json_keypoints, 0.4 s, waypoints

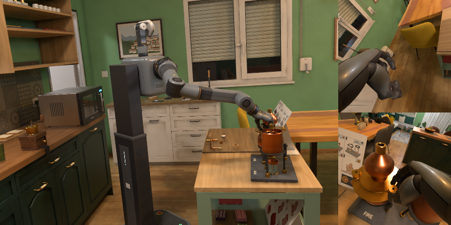R 277 -720 1006, 32 26 -91, 62 -79 0, 21, tips 16 28 123, 25 65 124, 6 65 124, -13 40 66. L 521 351 1168, 0 0 -100, -100 9 0, 17, tips 17 -23 108, 26 -69 109, 6 -44 75, -13 -40 67. Base. Camera -1165 -1654 1464, 63 75 -20, 75 -65 -8
{"right": {"points": [238.3, -751.1, 1115.4, 264.6, -704.3, 1006.2, 289.6, -736.3, 1006.0], "thumb": [16.5, 28.3, 123.2], "index": [25.2, 65.4, 124.1], "middle": [5.6, 65.2, 123.9], "ring": [-13.1, 40.1, 66.0]}, "left": {"points": [520.9, 350.9, 1287.7, 502.4, 352.7, 1167.7, 539.0, 349.5, 1167.6], "thumb": [17.3, -23.3, 108.1], "index": [26.0, -69.2, 108.7], "middle": [5.6, -44.0, 74.7], "ring": [-13.1, -40.4, 66.5]}, "base": [0.0, 0.0, 0.000]}

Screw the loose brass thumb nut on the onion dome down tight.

{"right": {"points": [229.0, -728.7, 1118.3, 277.2, -711.3, 1009.3, 280.1, -731.8, 1009.3], "thumb": [21.1, 62.4, 108.7], "index": [24.2, 49.2, 118.0], "middle": [5.6, 50.3, 116.7], "ring": [-13.2, 40.2, 61.0]}, "left": {"points": [521.4, 350.7, 1287.5, 502.9, 352.5, 1167.6, 539.5, 349.3, 1167.5], "thumb": [17.4, -22.6, 108.1], "index": [26.0, -68.7, 108.6], "middle": [5.6, -44.0, 74.8], "ring": [-13.3, -40.2, 66.0]}}
